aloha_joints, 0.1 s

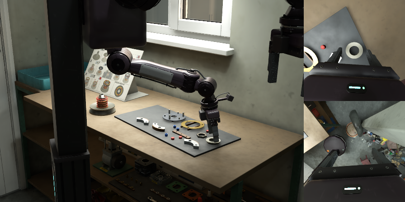R joints 147 4 125 116 31 36 148, 343 -496 1227, 0 0 -100, 0 -100 0, 110. L joints 8 5 -24 73 -15 -67 25, 481 89 842, 17 -4 -98, -24 -97 0, 77. Torso joints 939. Base. Camera -236 -1201 1466, 31 90 -31, 94 -33 0
[0.137, 0.085, -0.420, 1.267, -0.266, -1.170, 0.430, 0.70, 2.563, 0.071, 2.178, 2.029, 0.541, 0.629, 2.587, 1.00, 0.939, 0.000, 0.000, 0.000]

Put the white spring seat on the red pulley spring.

[0.149, 0.084, -0.436, 1.217, -0.250, -1.130, 0.427, 0.70, 2.563, 0.071, 2.178, 2.029, 0.541, 0.629, 2.587, 1.00, 0.939, 0.000, 0.000, 0.000]
